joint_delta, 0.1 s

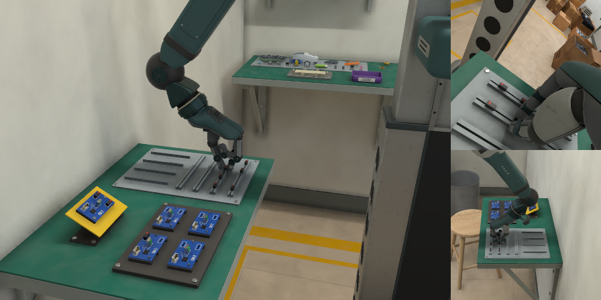R joints 87 74 69 74 -171, 67 -458 21, -10 2 -99, 7 100 1, 0, tips 15 36 125, 16 54 126, 6 43 71. Torso joints 755. Base. Camera 868 -254 427, -88 -23 -41, -25 97 0

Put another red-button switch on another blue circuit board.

R500494504501500500t500502499i500498499m500500500 B500500500
